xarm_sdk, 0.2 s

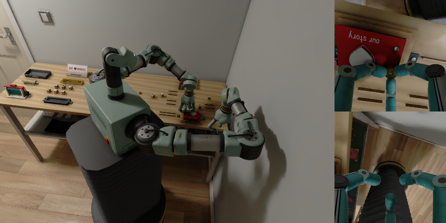R 470 -255 165, 0 0 -100, -84 -54 0, 36, tips 0 -26 133, 23 13 133, -22 13 133. L 522 54 35, -1 0 -100, -100 5 1, 15, tips 0 16 133, 12 -9 133, -15 -7 133. Base. Camera -231 -637 990, 47 55 -69, 79 -61 5
right.set_servo_cartesian([469.9, -255.1, 165.5, 180.0, 0.2, -57.4])
right.set_gripper_position(216)
right.move_thumb(0.0, -26.3, 132.9)
right.move_index(22.6, 13.0, 133.1)
right.move_middle(-22.2, 13.2, 133.1)
left.set_servo_cartesian([522.5, 54.0, 35.1, 179.7, -0.2, -92.6])
left.set_gripper_position(92)
left.move_thumb(0.0, 16.2, 133.0)
left.move_index(12.2, -8.5, 132.5)
left.move_middle(-14.5, -6.7, 133.1)
base.move(0.0, 0.0, 0.0)

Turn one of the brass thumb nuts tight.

right.set_servo_cartesian([469.8, -255.3, 165.5, 179.9, 0.2, -57.4])
right.set_gripper_position(214)
right.move_thumb(0.0, -26.4, 133.0)
right.move_index(22.6, 13.0, 133.0)
right.move_middle(-21.5, 12.8, 133.0)
left.set_servo_cartesian([522.3, 53.6, 34.7, 179.7, -0.1, -92.7])
left.set_gripper_position(110)
left.move_thumb(0.0, 18.3, 133.1)
left.move_index(14.2, -9.6, 132.6)
left.move_middle(-16.6, -7.7, 133.2)
